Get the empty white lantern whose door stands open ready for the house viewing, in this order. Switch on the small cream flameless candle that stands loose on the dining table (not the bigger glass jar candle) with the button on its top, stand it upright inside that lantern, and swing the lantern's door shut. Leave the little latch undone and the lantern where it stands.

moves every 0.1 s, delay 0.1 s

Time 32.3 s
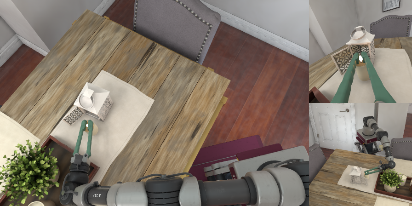C570 R433725311502517599600500498005e511672244

hold
hold
hold
hold
R504498501
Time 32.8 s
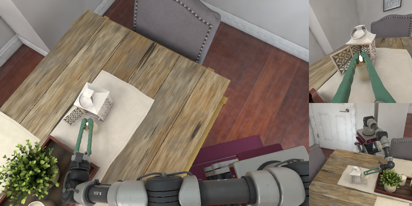C570 R433725313501517599600500499005e511672245

R504498505
R503497511
R503497515
R503497517
R503497518
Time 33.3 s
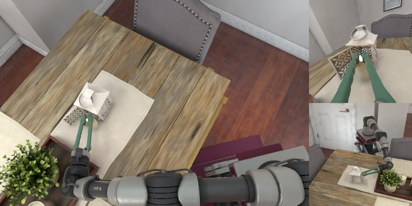C570 R432725317502517599600500498005e511673247

R504497519500501500500
R506498519
R508499518500501500500
R509497517
R510498516501501500500
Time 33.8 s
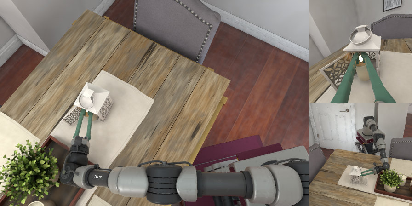C570 R432725328504517599600500496005e511678253

R511498515
R512499514
R511497510500500501500
R509497507
R507498504
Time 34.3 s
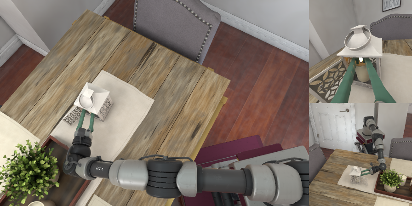C570 R434726335505516599600500495005e511677257

R507499502500500500500
R507502500
R507505499
R507504499500500500500
R507502500
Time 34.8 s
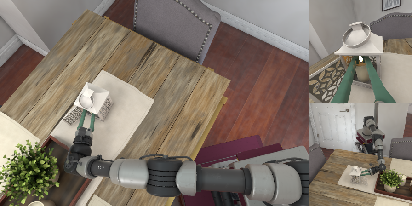C570 R435728335505516599600500495005e511679258

R508501500
hold
hold
R507497500500499500500
hold
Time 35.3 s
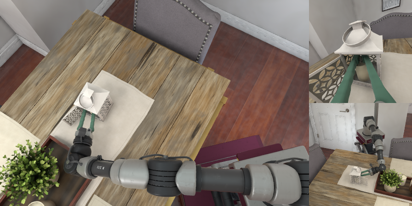C570 R434728335505516599600500495005e511680258

hold
hold
R507497500500499500500
hold
hold
hold
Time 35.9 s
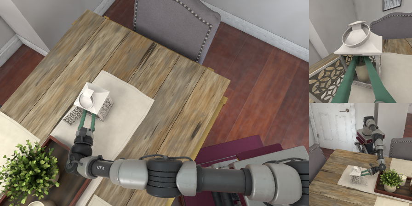C570 R435728335504516599600500496005e511678257

R505497499500500500508
hold
R507498500
hold
hold
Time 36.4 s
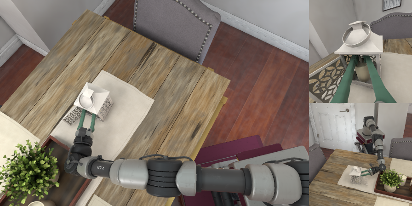C570 R435728335505516599600500495014e511679257

R506497498
R507496496500500500500
R507494490
R505493483
R503494475500499500500
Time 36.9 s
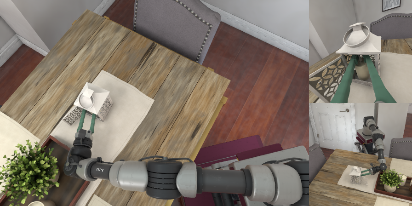C570 R434727331505516599600500495014e511677255

R502494471500498500500
R498491469498495501500
R492487469496492501486
R485479478491488499500
R480472491486485498500
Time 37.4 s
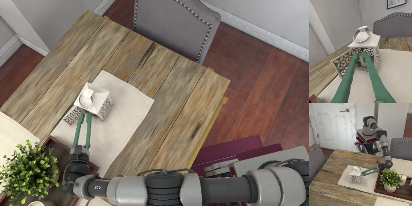C570 R430723316495521598600500505001e511669247

R476473503483483498500
R473484510483482496500
R471495514483482495500
R470500516483481494500
R474504516485482494500
